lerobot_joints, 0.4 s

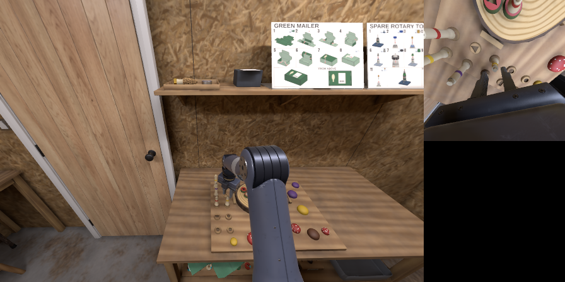R joints -6 46 75 0 60 46, 572 56 119, -1 0 -100, -64 -77 0, 31. Torso joints 508. Base. Camera 33 153 760, 87 -1 -49, -1 -100 0
{"j1.pos": -6.2, "j2.pos": 45.8, "j3.pos": 74.6, "j4.pos": 0.1, "j5.pos": 59.9, "j6.pos": 45.9, "grip.pos": 28, "t1.pos": 508.2, "forward.pos": 0.0, "left.pos": 0.0, "turn_left.pos": 0.0}

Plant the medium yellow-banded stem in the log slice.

{"j1.pos": -6.0, "j2.pos": 46.3, "j3.pos": 74.8, "j4.pos": 0.3, "j5.pos": 59.1, "j6.pos": 45.7, "grip.pos": 28, "t1.pos": 508.1, "forward.pos": -0.2, "left.pos": 0.3, "turn_left.pos": 0.0}
